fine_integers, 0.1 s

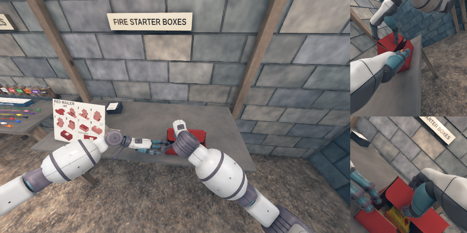R 694 26 934, 45 -6 -89, 87 22 43, 55, tips 22 20 153, 30 96 155, 6 96 154. L 613 202 807, 10 -24 -97, -34 91 -26, 34, tips 73 -128 92, 38 -176 121, 7 -189 124. Base. Camera 199 9 1456, 78 7 -62, 10 -100 0
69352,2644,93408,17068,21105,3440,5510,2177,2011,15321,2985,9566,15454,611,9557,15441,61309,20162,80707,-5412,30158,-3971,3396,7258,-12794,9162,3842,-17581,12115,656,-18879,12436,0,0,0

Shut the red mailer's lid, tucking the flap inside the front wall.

69841,2557,93211,16819,20742,3760,4953,2148,2280,15322,2981,9273,15447,609,9400,15442,61384,20262,80358,-5553,30302,-3399,2989,7205,-12788,9149,3547,-17039,12661,715,-18693,12478,8,8,-2
